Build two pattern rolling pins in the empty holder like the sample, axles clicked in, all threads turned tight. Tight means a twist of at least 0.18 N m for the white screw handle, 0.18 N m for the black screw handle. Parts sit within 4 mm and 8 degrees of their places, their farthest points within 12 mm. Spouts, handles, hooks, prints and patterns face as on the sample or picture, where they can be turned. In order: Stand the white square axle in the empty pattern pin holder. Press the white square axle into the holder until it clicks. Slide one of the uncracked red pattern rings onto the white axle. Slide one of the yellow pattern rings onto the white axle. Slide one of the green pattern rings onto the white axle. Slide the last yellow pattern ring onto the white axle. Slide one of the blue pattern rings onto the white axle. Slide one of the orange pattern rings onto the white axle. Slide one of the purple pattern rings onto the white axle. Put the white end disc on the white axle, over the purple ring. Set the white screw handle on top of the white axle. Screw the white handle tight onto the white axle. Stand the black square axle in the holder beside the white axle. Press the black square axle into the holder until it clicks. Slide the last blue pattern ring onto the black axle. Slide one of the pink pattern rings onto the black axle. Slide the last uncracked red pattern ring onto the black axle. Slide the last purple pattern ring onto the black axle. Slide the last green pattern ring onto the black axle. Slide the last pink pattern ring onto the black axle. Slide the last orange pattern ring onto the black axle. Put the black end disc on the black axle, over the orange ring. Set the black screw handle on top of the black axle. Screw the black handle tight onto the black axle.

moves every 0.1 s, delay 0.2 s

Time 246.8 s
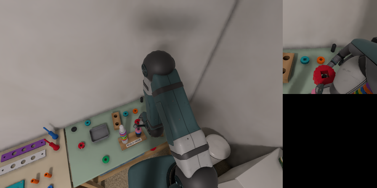C552 R497707353454588508518500598026t515519624i515574625m506544563e514576334

R500533500
R501535500t502510499
R501528500
R501518500t502508499i501492499
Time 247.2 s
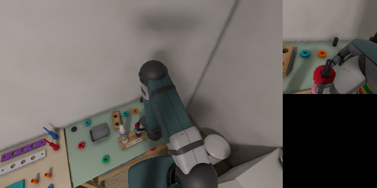C552 R497720353454588508518501598026t515519624i515574625m506544563e511592340

R500509500t500503500i500497500
Rt499499500i500501500
Rt499497500i500503500
Rt500495500i500505500
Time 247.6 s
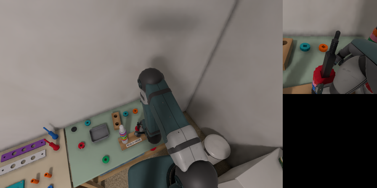C552 R497727353454588508518500598027t515518624i515575625m506544563e510597342

Rt500495500i500506500m500499505
Ri500504500m500500506
Rm500500506
Rm500500506
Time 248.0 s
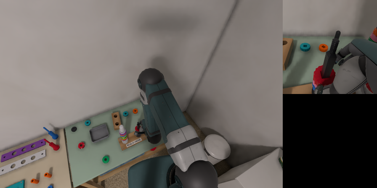C552 R497727353454588508518500598034t515513624i515580625m506544566e511597342

Rm500500505
hold
Rm500500502
hold
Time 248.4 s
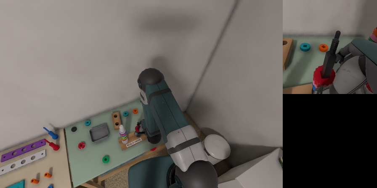C552 R497727353454588508518500598036t514512624i515581625m506544573e511597342

R501499500
R501493500
R501484500
R504471503499501499500
R508460507498502499500t501494500i500506500
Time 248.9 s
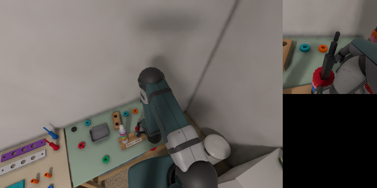C552 R497724353454588508518500598036t515512624i515581625m506544574e511594341

R515454513496504498500t501482500i500518500
R522453518494506497500
R525453521493506496500
R526454522492506496500
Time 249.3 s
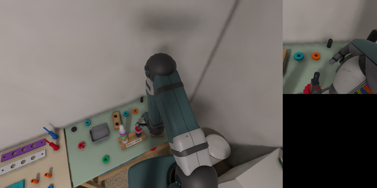C552 R503705358457590506524505597058t515498625i515597626m506544574e520569332

R528456524492507496500
R532459527491507496500
R536466530490507496500
R539473533489507496500
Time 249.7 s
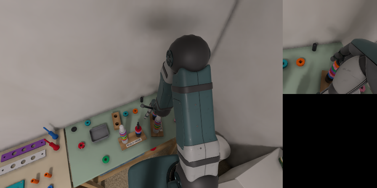C552 R516686369463593499534515593062t515494624i515599625m506544574e533549316

R543482536487507497500
R545491537487507497500
R546501537487506498500
R546510536487505499500
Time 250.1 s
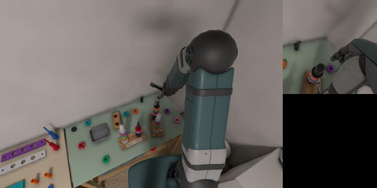C552 R533677384466593486545530584062t515494624i515599625m506544574e541548315

R540523531489504500500
R532537525491503500500
R521548516495502500500
R512554508498501500500
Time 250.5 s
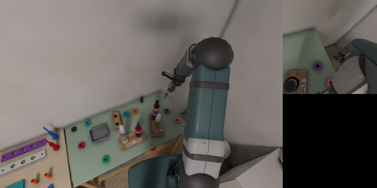C552 R549686397465589471550543575063t515494624i515599625m506544574e549562329

R505557502
R501558500
R500558499
R500556500
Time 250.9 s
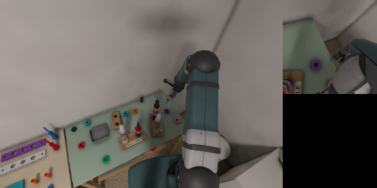C552 R553711400465588469551546573063t515494624i515599625m506544574e552580341

R500553499
R500547499
R500534499
R500521500
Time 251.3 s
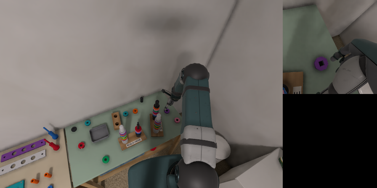C552 R553734399465589469551545573063t515494624i515599625m506544574e553599347

R500509500
hold
R500500499
hold
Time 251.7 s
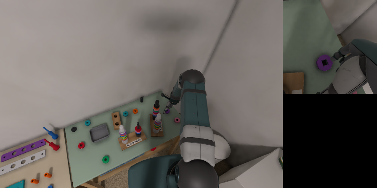C552 R553740399465589470551545573063t515494624i515599625m506544574e553604348

R499501500
R497505498500499500500
R494511495500498500500
R494514495
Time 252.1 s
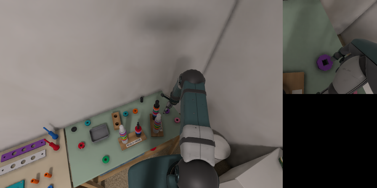C552 R552741399465589470551545574063t515494624i515599625m506544574e553605348

R495515497
R497511498
R499506500
hold
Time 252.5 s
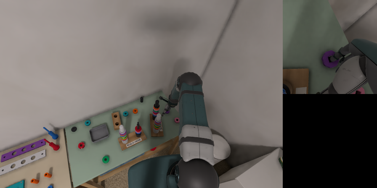C552 R550747397466589469550545574063t515494624i515599625m506544574e552609349

hold
hold
R507500499500501500500
R513500499500502500500
R516500499500503500500
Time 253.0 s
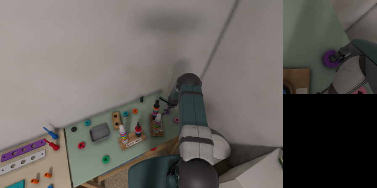C552 R550747397466589469550545574063t515494624i515599625m506544574e552610349

R515500499500503500500
R509500499500502500500
hold
hold
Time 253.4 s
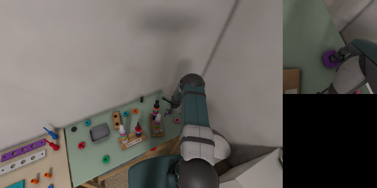C552 R556747397464589471553545572063t515494624i515599625m506544574e556610348

hold
R500493500
R501484501501499500500
R502473503504495498500
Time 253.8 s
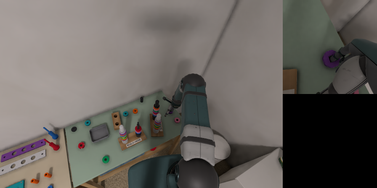C552 R557746397464589471553545572063t515494624i515599625m506544574e556609348

R504467505508490496500t500507500i500494500
R506476509513484492500t500513500i500488500
R508493512518480489500i500489500
R508515512518480487500t499511500i500489500
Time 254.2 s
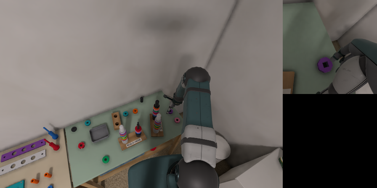C552 R559735400474594478544531584053t516501625i515592626m506544574e556598347

R507530510516482487500t499503500i500497500
R505529508512487490500t500507500i500494500m500500498
R503520505508492493500t501500500i500499500m499500500
R501510501t500504500i500495500m500500499
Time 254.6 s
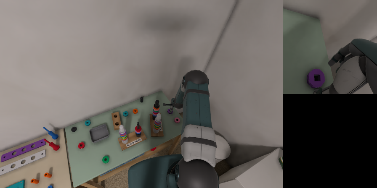C552 R563744405496600497523504597039t515510624i515584626m506544574e557608348

R500503500501499499500t500501500i500499500m500500501
Rt500503500i500496500
Rt500501500i500501500
R500501500i500501500
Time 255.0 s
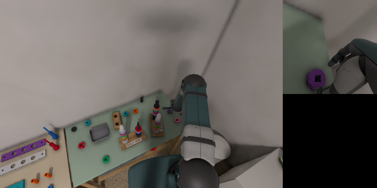C552 R563747406499600500520500598034t515513624i515579626m506544574e557611348

R500507500500502501500
R500514500500503502500
R500518500
R500518500
R500512500
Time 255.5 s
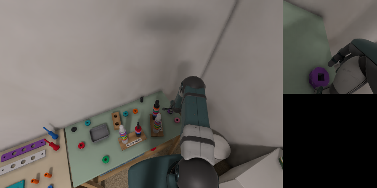C552 R563752406497600500522501598034t515513624i515581626m506544574e557616348

hold
R500500500
Rt500505500i500495500
hold
Ri500495500
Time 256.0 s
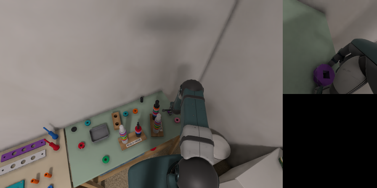C552 R563755406497600500522501598034t515513624i515581626m506544574e557619348

Rt500504500i500495500
Rt500500499i500499500
Rt500504499i500495499m500500499
Rt501508499i501492499m500500497
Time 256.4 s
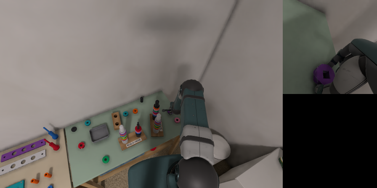C552 R563755406497600500522501598027t515518624i515575626m506544574e557619348

Rt501510499i501490498
Rm500500497
Rt500511498i501489498m500500497
Rm500500497
Rm500500497
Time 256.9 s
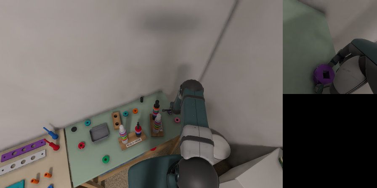C552 R563755406497600500522501598026t515518624i515574625m506544571e557619348

Rm500500497
R500500500501501501500
R500500500501505503500m500500497
R501500499502509506500
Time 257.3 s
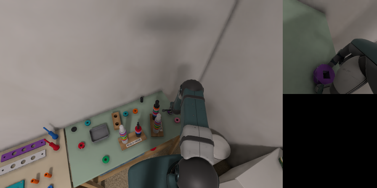C552 R563755406497600500522500597025t515519624i515574625m506544567e557619348

R502500499504515510500
R503501498506520514500t501511499m500501498
R503501497508523516500
R502501497510522516500
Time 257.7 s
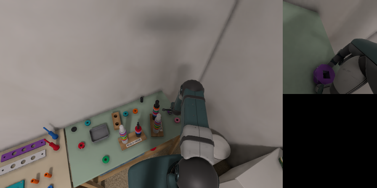C552 R563755406485599507539500592025t515519624i515574625m506544564e558620348

R502501498509518513500
R501501498507512509500
R500502498504506505500
hold
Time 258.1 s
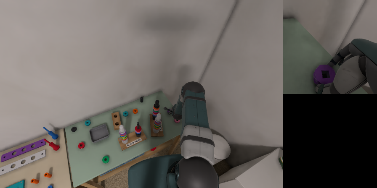C552 R563755406469592526565500576026t515519624i515574625m506545563e559623348

hold
R500500501500500500500t501508499i501492499
Rt500503500i500497500
R500500500t500499500i500501500
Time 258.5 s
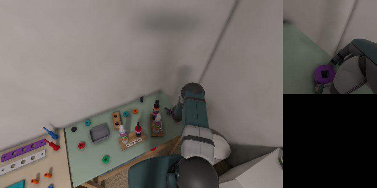C552 R563755405468590529567501574026t515519624i515574625m506545563e559623348

Rt500497500i500503500
Rt500496500i500505500
Rt500496500
Ri500502500m500499504
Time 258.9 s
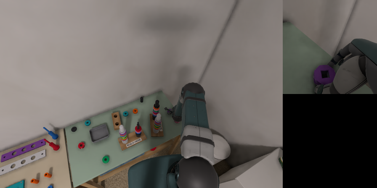C552 R563755405468590529567501574030t515516625i515577625m506545563e559623348

Rt500499500m500500506
Rt500506500i500495500m500499511
hold
Ri500495500
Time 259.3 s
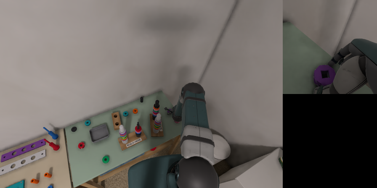C552 R563755405468590529567500574032t515515625i515578625m506544569e559623348

Rt500501500i500498500
Rt500505499i500494499m500500499
Rt501509498i501491498m500500497
R500499500t501510498i501490498
R500493500t501511498i501489498m500500497
R500484500m500500497
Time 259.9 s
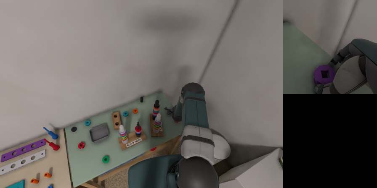C552 R563755405468590529567500574025t515519624i515574625m506543572e559623348

R498471498m500500497
R495458497m500500497
R491450494500499500500
R487447491500498500500m500500497
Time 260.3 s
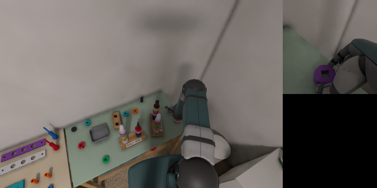C552 R563745405467590529567500574025t515519624i515574625m506543569e559611348

R485446490500497500500
R485446489m500500497
R484446489499497500500
R483446489499497500500
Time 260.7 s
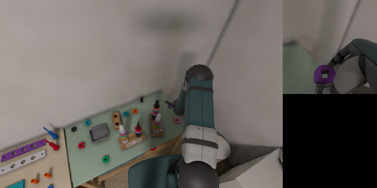C552 R558722401467590529565500576025t515519624i515574625m506544566e555587343

R482446488500497500500m500501498
R480448487500496500500
R474455482499495500500
R466463476499493501500
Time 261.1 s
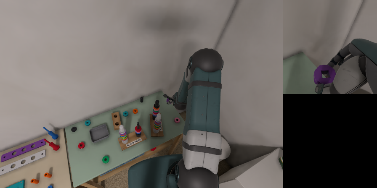C552 R551698395466590527562500579025t515519624i515574625m506544563e550565332

R459477471500492500500
R455491468500490500500
R453502468500489500500
R453508467500488501500
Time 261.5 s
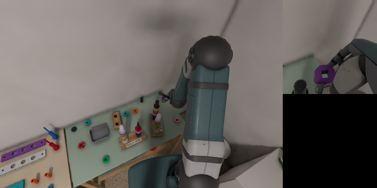C552 R537685384463590523553500585026t515519624i515574625m506545562e542554322

R453511466499488501500
R452512467499487500500
R452513467500486500500
R454513467500486500500
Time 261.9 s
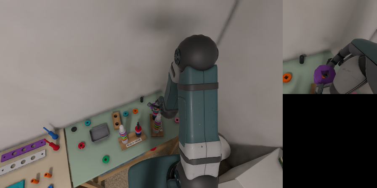C552 R517688369459590516537500593026t515519624i515574625m506545562e531555322

R460515472500488501500
R469518478500490501500
R481519487500494500500
R492516495
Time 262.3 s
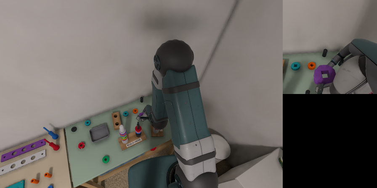C552 R500694355457590508518500598026t515519624i515574625m506545562e519561326

R497509498t500511499
R499503499
R499500500500500500500
hold
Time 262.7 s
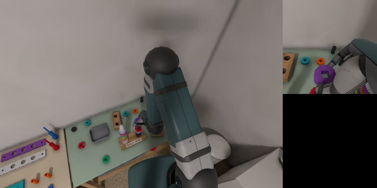C552 R497700353457590506514500599026t515519624i515574625m506545562e515566328

hold
hold
R501507500
R502515500
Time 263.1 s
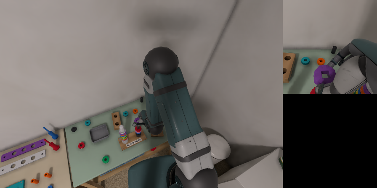C552 R496700353457590506514500599026t515519625i515574625m506545562e515566328

R501521501
R500525500
R500528500
R501529500
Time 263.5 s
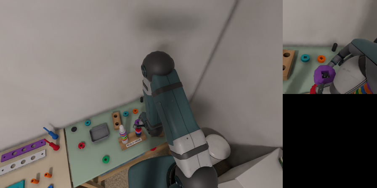C552 R497709353457590506514500599026t515519625i515574625m506545562e513575334

R501529500
R501526500
R501518500
R500509500t500508498i501492499
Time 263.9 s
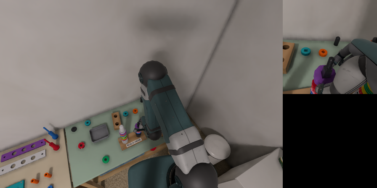C552 R497721353457590506514500599026t515519625i515574625m506545562e511589339

Rt500503500i500497500
Rt500499500i500501500
Rt500497500i500503500
Rt500495500i500505500
